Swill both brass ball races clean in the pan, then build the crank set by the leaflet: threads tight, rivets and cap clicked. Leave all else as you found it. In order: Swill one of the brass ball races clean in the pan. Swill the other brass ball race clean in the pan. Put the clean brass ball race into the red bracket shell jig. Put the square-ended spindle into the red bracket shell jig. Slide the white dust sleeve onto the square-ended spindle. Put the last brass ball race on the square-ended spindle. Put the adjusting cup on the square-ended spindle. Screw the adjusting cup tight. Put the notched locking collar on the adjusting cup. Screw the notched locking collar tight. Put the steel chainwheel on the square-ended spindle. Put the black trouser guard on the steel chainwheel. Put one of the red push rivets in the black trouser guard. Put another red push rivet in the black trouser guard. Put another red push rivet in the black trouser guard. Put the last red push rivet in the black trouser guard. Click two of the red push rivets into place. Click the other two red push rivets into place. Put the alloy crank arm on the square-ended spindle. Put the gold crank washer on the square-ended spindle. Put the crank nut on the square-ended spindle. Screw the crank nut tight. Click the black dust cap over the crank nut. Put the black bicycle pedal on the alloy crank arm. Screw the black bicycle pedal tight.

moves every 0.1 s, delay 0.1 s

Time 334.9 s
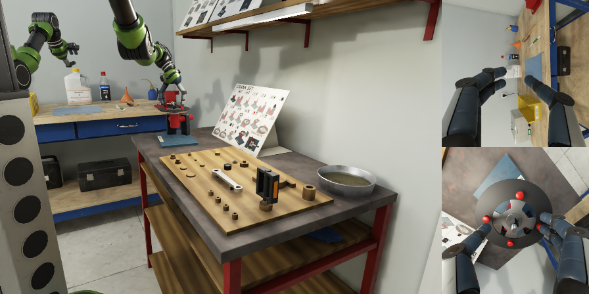C518 R441546572499600500408499538081t500450645i512548647m488548647e426484492 L318495601498530595500595470030t500524645i512477646m488477646e320511482

hold
hold
hold
hold
R500501498
R499503498
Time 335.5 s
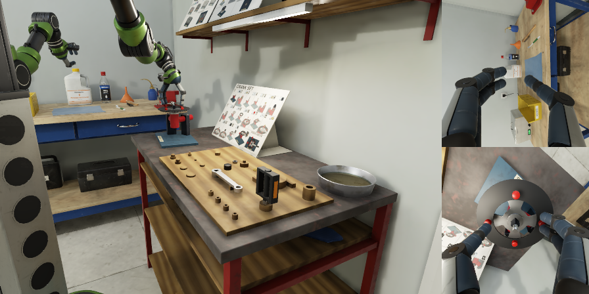C518 R442546572499600501411499546081t500450645i512548647m488548647e426483493 L318495600498530595500595470030t500524645i512477646m488477646e320511482

R499506498500501500500
R499507498
R500508497
R500508497
R500511496
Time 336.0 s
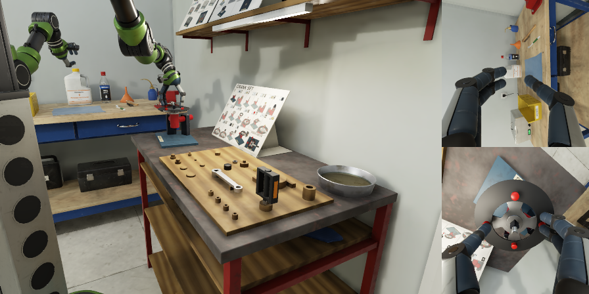C518 R441547572499600501411499546081t500450645i512548647m488548646e426483494 L318495600498530595500595470030t500524645i512477646m488477646e320511482

R500514496
R501516496t500501501
R501518495
R501518495t500502501
Rm500501502
